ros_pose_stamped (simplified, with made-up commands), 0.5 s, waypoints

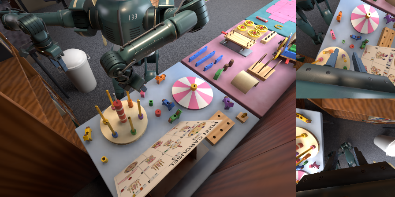R 321 -278 249, 0 0 -100, -42 -91 0, 49. L 425 118 258, -35 25 -90, 59 81 0, 43. Base. Camera 813 203 750, -55 -7 -83, -8 100 -3
right_pose: {position: {x: 0.3206, y: -0.2776, z: 0.2485}, orientation: {x: -0.977, y: 0.213, z: 0.000, w: 0.001}}
right_gripper: {position: 0.0490}
left_pose: {position: {x: 0.4245, y: 0.1181, z: 0.2582}, orientation: {x: -0.303, y: -0.927, z: -0.067, w: 0.212}}
left_gripper: {position: 0.0434}
base: {forward: 0.0000, left: 0.0000, turn_left: 0.000}

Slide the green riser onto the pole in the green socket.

right_pose: {position: {x: 0.3205, y: -0.2773, z: 0.2486}, orientation: {x: -0.977, y: 0.213, z: 0.000, w: 0.000}}
left_pose: {position: {x: 0.3956, y: 0.1433, z: 0.2219}, orientation: {x: 0.081, y: -0.972, z: 0.020, w: 0.221}}
base: {forward: -0.0002, left: 0.0000, turn_left: 0.000}
